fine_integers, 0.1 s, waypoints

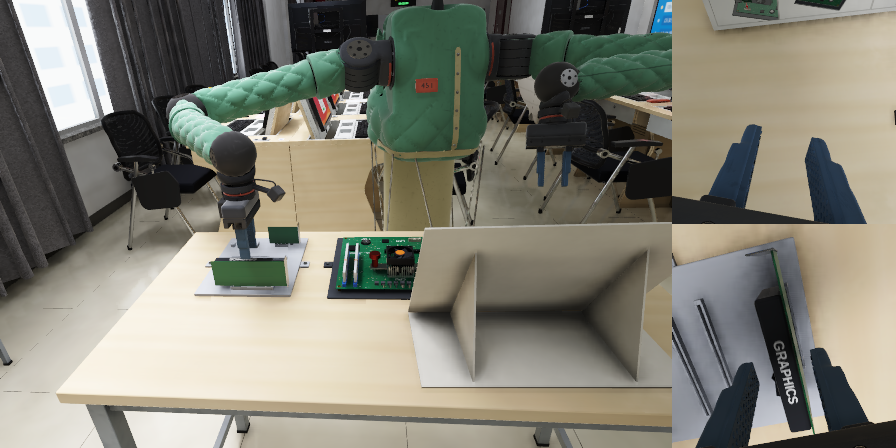R 670 -532 908, 0 0 -100, 100 -10 0, 40. L 619 133 1006, 39 -8 -92, -38 -92 -8, 34. Base. Camera 1452 -335 1325, -90 -1 -43, 2 100 -5
66951,-53237,90836,23291,21081,-69,3980,61902,13275,100602,-30089,6191,-6348,3433,0,0,0

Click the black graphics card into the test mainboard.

66951,-53237,89336,23269,21083,-66,3980,61863,13369,100578,-30110,6369,-6197,3433,-5,-1,-8
